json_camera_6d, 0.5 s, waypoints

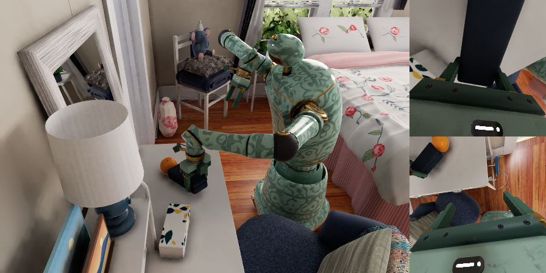R 123 -162 1253, -39 88 28, -19 -37 91, 110. L -32 180 1032, 1 84 54, 74 -37 56, 71. Camera 797, 1 -82 -57
{"right": {"position": [0.123, -0.162, 1.253], "rotation": [-0.903, -0.297, -0.309, -0.188, -0.374, 0.908], "gripper": 0.110}, "left": {"position": [-0.032, 0.180, 1.032], "rotation": [-0.669, -0.397, 0.628, 0.743, -0.369, 0.558], "gripper": 0.071}}

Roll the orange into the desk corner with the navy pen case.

{"right": {"position": [0.123, -0.162, 1.254], "rotation": [-0.904, -0.296, -0.309, -0.188, -0.373, 0.908], "gripper": 0.110}, "left": {"position": [-0.055, 0.171, 1.045], "rotation": [-0.656, -0.404, 0.638, 0.755, -0.362, 0.547], "gripper": 0.062}}
